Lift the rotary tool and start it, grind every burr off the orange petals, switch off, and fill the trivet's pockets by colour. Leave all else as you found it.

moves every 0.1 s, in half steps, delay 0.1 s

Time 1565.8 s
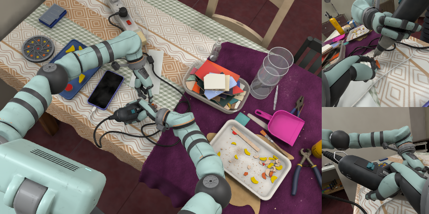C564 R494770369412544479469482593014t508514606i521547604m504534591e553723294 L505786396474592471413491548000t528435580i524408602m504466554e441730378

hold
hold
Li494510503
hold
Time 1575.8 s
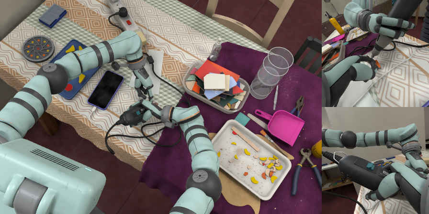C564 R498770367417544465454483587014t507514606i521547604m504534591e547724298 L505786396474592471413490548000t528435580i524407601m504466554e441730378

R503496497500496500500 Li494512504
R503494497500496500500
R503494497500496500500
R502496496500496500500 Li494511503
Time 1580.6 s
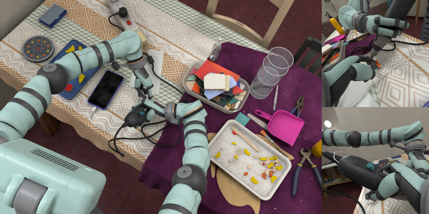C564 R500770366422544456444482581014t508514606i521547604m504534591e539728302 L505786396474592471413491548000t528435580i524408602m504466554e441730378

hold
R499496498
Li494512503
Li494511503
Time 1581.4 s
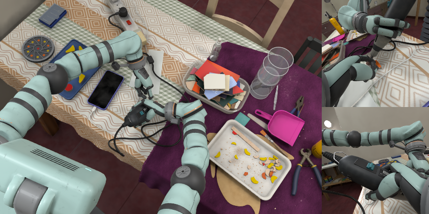C564 R500770366422544456444482581014t508514606i521547604m504534591e538728302 L505786396474592471413491548000t528435580i524408601m504466554e441730378

hold
hold
R500496497
hold
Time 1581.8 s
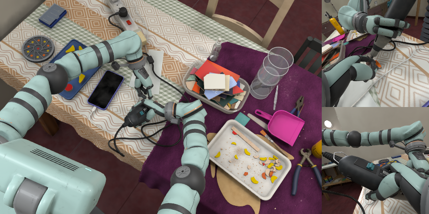C564 R500770366422544456444482581014t507514606i521547604m504534591e538728302 L505786396474592471413491548000t528435580i524408602m504466554e441730378

hold
hold
hold
hold
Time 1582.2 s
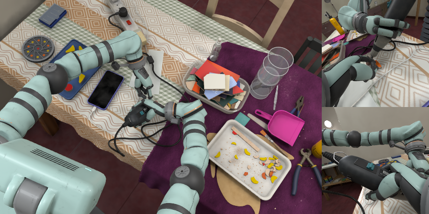C564 R500771366422544456444482581014t507514606i521547604m504534591e537729302 L505786396474592471413491548000t528435580i524408602m504466554e441730378

hold
hold
hold
Li494511503
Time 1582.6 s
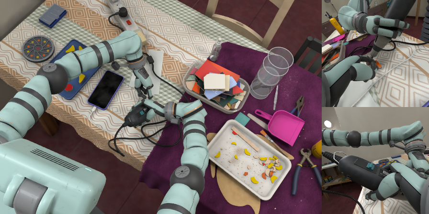C564 R500771366422544456444482581014t507514606i521547604m504534591e537728302 L505786396474592471413491548000t528435580i524408602m504466554e441730378

hold
R500496497
Li494510502
hold
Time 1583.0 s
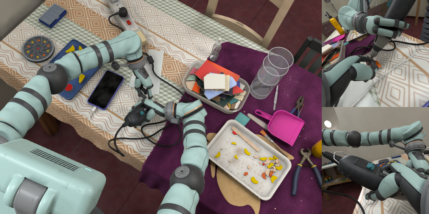C564 R500771366422544456444482581014t507514606i521547604m504534591e537729302 L505786396474592471413491548000t528435580i524408602m504466554e441730378

hold
hold
R497496497 Li494511503
hold
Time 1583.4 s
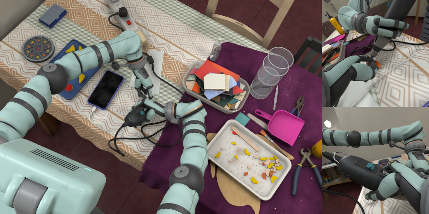C564 R500771366422544456444482581014t507514606i521547604m504534591e537729302 L505786396474592471413491548000t528435580i524408602m504466554e441730378

hold
hold
hold
hold
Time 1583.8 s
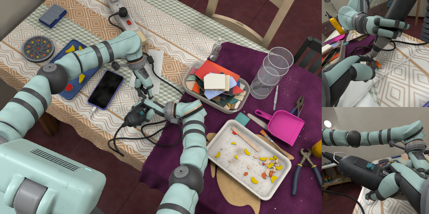C564 R500771366422544456444482581014t507514606i521547604m504534591e537729302 L505786396474592471413491548000t528435580i524408602m504466554e441730378

Li494511504
R499494493
hold
hold
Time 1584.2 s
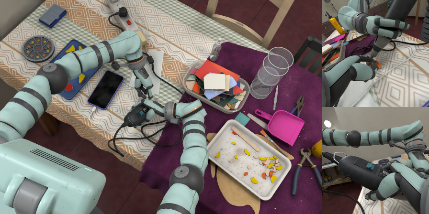C564 R500771366422544456444482581014t508514606i521547604m504534591e538728302 L505786396474592471413491548000t528435580i524408602m504466554e441730378

Li494510503
hold
hold
Li494509503
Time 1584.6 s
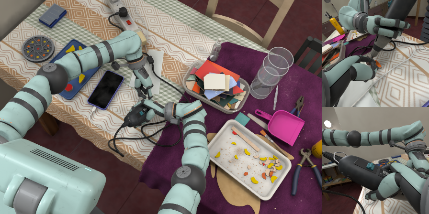C564 R500771366422544456444482581014t508514606i521547604m504534591e538728302 L505786396474592471413491548000t528435580i524408602m504466554e441730378

R500496497
Li493510502
hold
hold
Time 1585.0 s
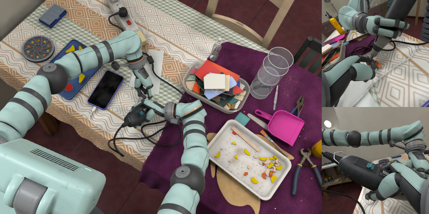C564 R500771366422544456444482581014t508514606i521547604m504534591e538728302 L505786396474592471413491548000t528435580i524408602m504466554e441730378

R499494498
hold
hold
hold
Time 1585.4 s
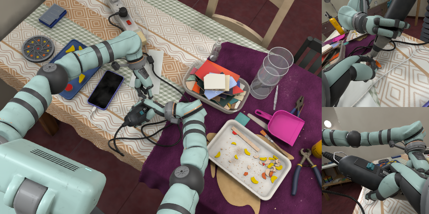C564 R500771366422544456444482581014t508514606i521547604m504534591e537729302 L505786396474592471413491548000t528435580i524408602m504466554e441730378

hold
hold
R500496497
hold
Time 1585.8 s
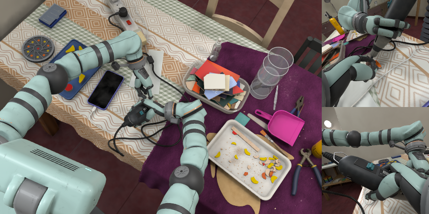C564 R500771366422544456444482581014t508514606i521547604m504534591e537729302 L505786396474592471413491548000t528435580i524408602m504466554e441730378

hold
hold
R502494496
R505492496 Li494509503
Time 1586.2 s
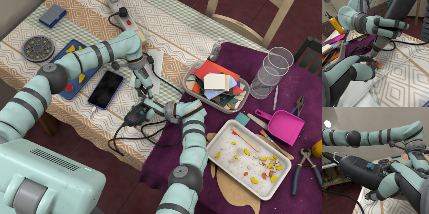C564 R500771366422544456444482581014t508514606i521547604m504534591e537729302 L505786396474592471413491548000t528435580i524408602m504466554e441730378

R513486491
R523480483499504498500
R536470465497508497500
R545458441497514497500t506515499
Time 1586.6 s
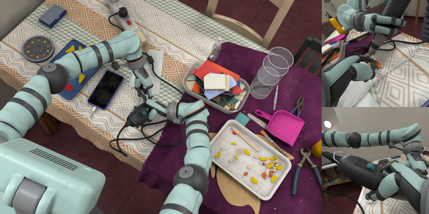C564 R503769365422544456445483582014t507515606i521547604m504534591e542726301 L505786396474592471413491548000t528435580i524407602m504466554e441730378

R550450426496518495500t507514499 L496508495i493511504
R552448419496518495500t508514500 L496498495
R551448418496518495500 L496486495506496508500i494510503
R549448419495518494500t505514500 L496476495507490505500e482480513
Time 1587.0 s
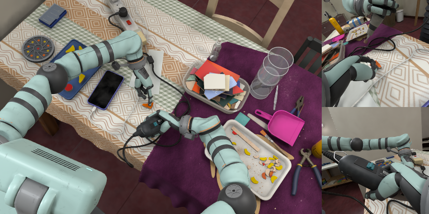C564 R513760351418545465455486588013t510515606i521547604m505533591e566710283 L505786396473592472413490549000t528435580i522409603m504466554e441730378

R540456432496516495500t503516499 L499474493508478504500i498506501
R525468452499510496500 L502480490513462502500i504494498
R514480473497504497500 L504490489514452501500i506491497
R504490489 L505494490514448501500
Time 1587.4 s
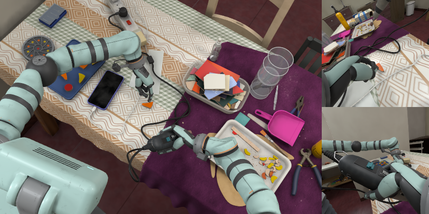C564 R521752336416547475466490594014t511514606i521547604m505533591e577698264 L506782395476594474405484528000t528435580i520415604m504466554e428725383

R500496497500500500500 L505496490514446501500i503495498
L507496489513448500500
L507494486513448500500
L507492486514448501500
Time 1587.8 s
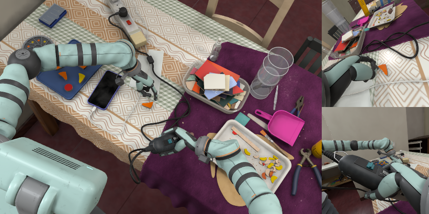C564 R522751336415547475467490594014t511514606i521547604m505533591e577698264 L507781393485596475402482492000t528435580i524408602m504466554e421722384

L507492486514448501500
L507494486513448500500
L508494488514448498500
L508494488516446500500
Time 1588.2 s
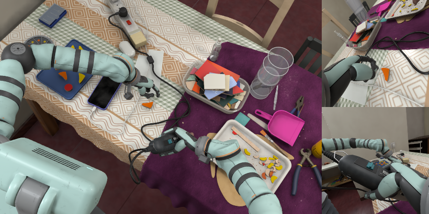C564 R522751336415547475466490594014t511514606i521547604m505533591e577698264 L510780391494598482415485449000t528435580i524408602m504466554e420716385

L508496488514446501500
L511494488514448501500
L508494488514448501500
L510492487514446498500e556498492
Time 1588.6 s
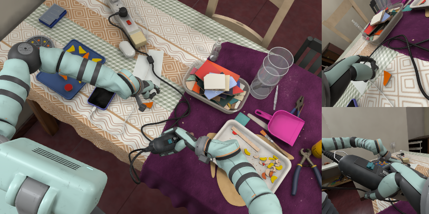C564 R522751336415547475466490594014t511514606i521547604m505533591e577698264 L512780389498600490438491422000t528435580i524408602m504466554e425715385

L508494488513454500500
L505494490510466499500
L502496493506478500500
hold
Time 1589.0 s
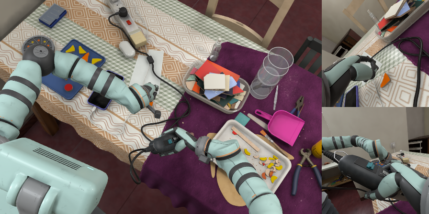C564 R522751336415547475466490594014t511514606i521547604m505533591e577698264 L514779387501600500468500405000t528435580i524408602m504466554e435715383

hold
hold
hold
hold
